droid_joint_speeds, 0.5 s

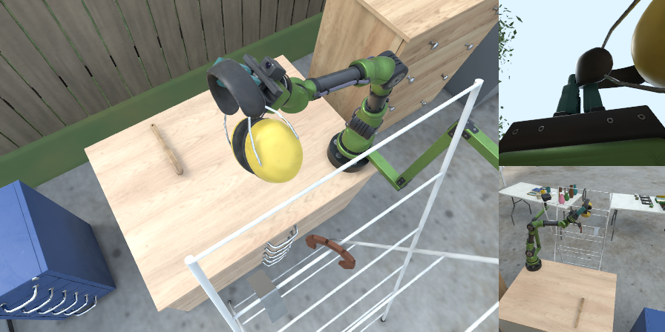R joints -15 9 -18 71 8 -41 17, 525 2 756, 70 2 71, -1 100 -2, 12. Camera 674 303 1106, -25 -38 -89, -84 54 0

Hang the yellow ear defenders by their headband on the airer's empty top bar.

[-0.13, 0.04, 0.03, -0.10, 0.42, -0.11, -0.43, 1.00]
